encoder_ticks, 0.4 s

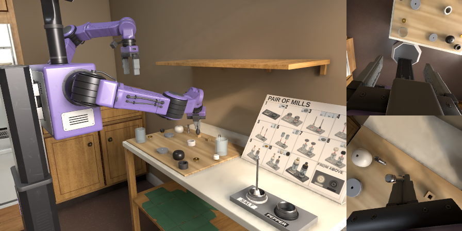R joints 71 20 103 61 -89 -67 -165, 689 -52 74, 36 34 -87, 68 -73 0, 5. L joints 146 34 66 106 100 109 -153, 401 100 381, 0 0 -100, 0 -100 0, 94. Torso joints 732. Base. Camera -198 -1058 475, 57 79 -24, 80 -60 -5
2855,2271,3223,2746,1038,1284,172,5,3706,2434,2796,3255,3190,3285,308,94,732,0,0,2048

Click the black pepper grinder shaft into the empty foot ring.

2880,2451,3234,3000,1043,1245,303,0,3706,2433,2796,3255,3191,3284,309,94,732,0,0,2048
